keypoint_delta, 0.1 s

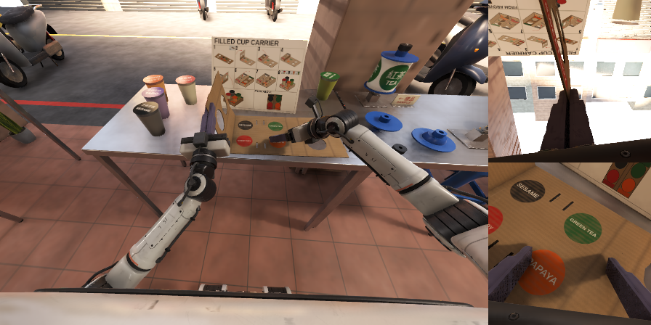R 165 444 520, -36 69 63, 87 1 49, 108. L -106 285 459, 0 -25 97, -98 17 5, 2. Base. Camera 1264, 0 77 64, 100 0 0

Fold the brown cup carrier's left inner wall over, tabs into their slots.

R501511500499502494499509494 L510498501512494498503499498 B500500500
